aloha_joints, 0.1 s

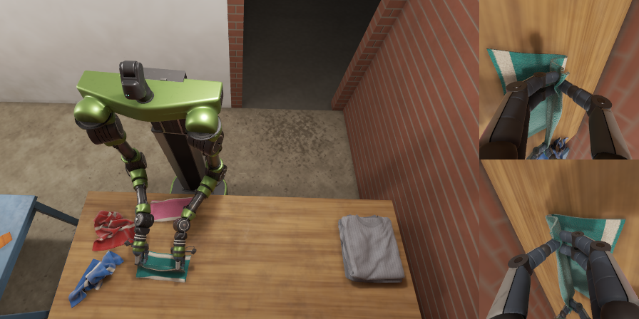R joints -23 -10 104 -56 -30 -119, 566 -99 850, 61 1 -79, -79 6 -61, 0, tips 0 -7 144, 12 8 146, -12 7 145. L joints -22 -10 104 -57 -30 -118, 570 105 849, 62 0 -79, 79 8 61, 0, tips 0 6 142, 12 -9 145, -12 -9 145. Torso joints 629. Base. Camera 637 420 2293, -45 -4 -89, -11 99 0
[-0.391, -0.166, 1.807, -1.000, -0.521, -2.065, 0.00, 0.000, 0.006, 0.142, 0.012, -0.009, 0.145, -0.012, -0.009, 0.145, -0.402, -0.172, 1.816, -0.986, -0.520, -2.080, 0.00, 0.000, -0.007, 0.144, 0.012, 0.008, 0.146, -0.012, 0.007, 0.145, 0.629, 0.000, 0.000, 0.000]

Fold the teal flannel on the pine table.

[-0.408, -0.204, 1.785, -1.167, -0.495, -1.892, 0.00, 0.000, -0.012, 0.132, 0.012, 0.008, 0.138, -0.012, 0.008, 0.137, -0.434, -0.204, 1.788, -1.163, -0.516, -1.895, 0.00, 0.000, 0.017, 0.130, 0.012, -0.010, 0.137, -0.012, -0.013, 0.136, 0.629, 0.000, 0.000, 0.000]
